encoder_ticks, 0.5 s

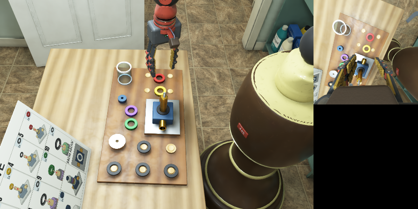R joints 29 5 22 108 1 46 63, 451 -229 170, 0 2 -100, -100 5 1, 62. Torso joints 256. Camera 777 373 864, -28 -53 -80, -91 42 4
2377,2100,2301,3277,2059,2567,2769,62,256

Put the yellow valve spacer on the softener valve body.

2395,2140,2337,3278,2052,2490,2833,62,260
